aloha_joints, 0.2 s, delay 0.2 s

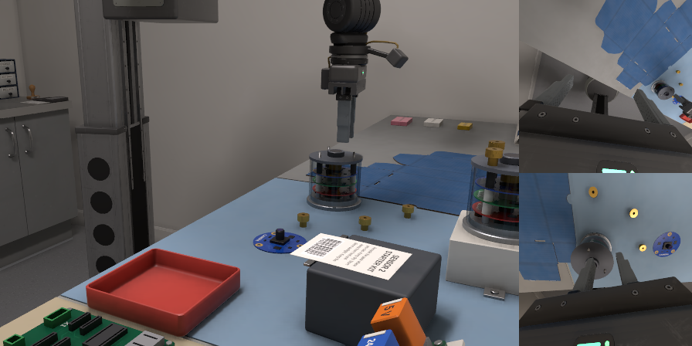R joints 86 48 -105 96 -73 -5 -34, 507 -374 964, 0 0 -100, -15 -99 0, 38. L joints 121 -4 -127 57 -75 47 146, 626 90 1248, 0 0 -100, 0 -100 0, 110. Torso joints 863. Base. Camera 515 -1281 1130, -17 95 -26, 98 18 1
[2.118, -0.067, -2.225, 0.994, -1.311, 0.826, 2.554, 1.00, 1.506, 0.844, -1.835, 1.681, -1.268, -0.080, -0.587, 0.34, 0.863, 0.000, 0.000, 0.000]

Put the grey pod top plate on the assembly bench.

[2.117, -0.069, -2.226, 0.991, -1.311, 0.826, 2.554, 1.00, 1.517, 0.799, -1.860, 1.795, -1.259, -0.112, -0.309, 0.34, 0.863, 0.000, 0.000, 0.000]
